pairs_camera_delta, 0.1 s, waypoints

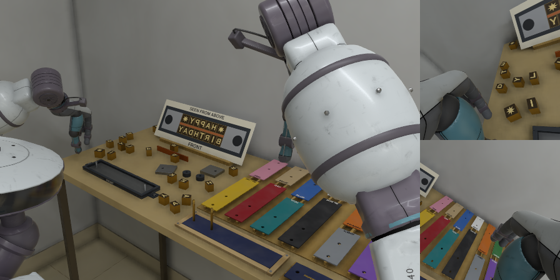R 173 1 725, -1 92 38, 64 -29 71, 119, tips 21 -14 152, 30 130 154, 6 130 155. L -412 11 1293, -1 91 41, -14 41 -90, 24, tips 21 -27 153, 22 -89 155, 9 -55 93. Base. Camera 562, 1 -92 -38

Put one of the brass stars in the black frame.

R: position x=+0 y=+0 z=+0 | L: position x=+2 y=+1 z=+1 rotation rx=+0.2 ry=-0.4 rz=-0.5 thumb thumb_x=+0 thumb_y=+0 thumb_z=+0 index index_x=+0 index_y=+0 index_z=+0 middle middle_x=+0 middle_y=+0 middle_z=+0 | base forward=+0 left=+0 turn_left=+0.0
